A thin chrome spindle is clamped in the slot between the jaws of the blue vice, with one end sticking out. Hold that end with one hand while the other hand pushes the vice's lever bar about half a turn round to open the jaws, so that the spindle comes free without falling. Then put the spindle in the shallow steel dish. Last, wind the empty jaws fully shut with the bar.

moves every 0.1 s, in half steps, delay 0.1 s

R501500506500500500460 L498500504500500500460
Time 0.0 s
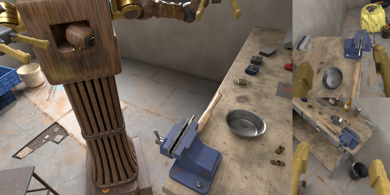C539 R419563384591540494498489401100e295535411 L553555409485553416402505520100e547579512

R511506505500504500460 L498506500502502500460
R531522505500506498460 L493520493504504500460
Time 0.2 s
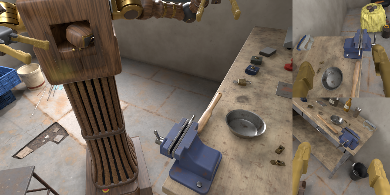C539 R419563384591540494498489401090e295535411 L553555409485553416402505520092e547579512

R554534512502506496460 L492530487506506499460
R553538510502504496460 L492534487504506500469
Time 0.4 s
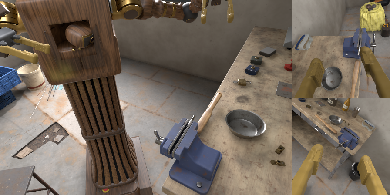C539 R422565384592539492496489401051e297532410 L552558408485554417402505521053e547579512

R543532505502504498460e629360468 L495532489504506500500
R534532502500508498500e621408463 L493528493502506500500
